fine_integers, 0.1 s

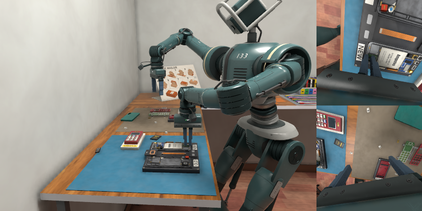R 362 -324 199, 1 0 -100, 0 -100 0, 110. L 348 25 33, 0 1 -100, 90 -43 0, 8. Base. Camera 756 898 429, -30 -92 -23, -95 32 -4
36182,-32397,19855,-31377,22,-117,11000,34807,2541,3305,-26482,-16803,-48,783,0,0,0

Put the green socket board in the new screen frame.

36180,-32396,19858,-31378,22,-118,11000,34791,2551,3309,-26481,-16800,-42,1283,-2,12,0
